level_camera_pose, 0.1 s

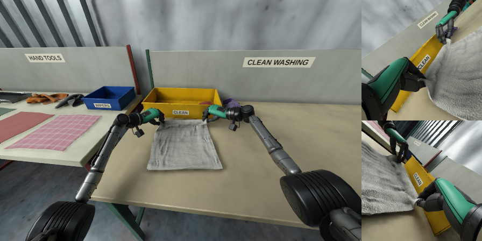R 131 392 559, -39 83 40, -71 -55 44, 0, tips 14 39 125, 19 51 126, 4 51 127, -13 48 122, -28 50 109. L -109 392 541, 37 81 45, -63 57 -52, 0, tips 12 -35 126, 18 -50 125, 4 -51 126, -13 -48 121, -28 -50 109. Base. Head 6 24. Camera 1253, -1 58 82, 100 2 0
R533598390461583540429445544000t500500500i500500500m500500500r500500500l500500500 L473598385537581545437557448000t500500500i500500500m500500500r500500500l500500500 B500500500 E500500

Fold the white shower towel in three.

R533598390461583541429445544021t501485499i502517501m500518499r499521500l500521500 L472598385537581545437557448019t503511498i502483500m500482499r499481501l500481501
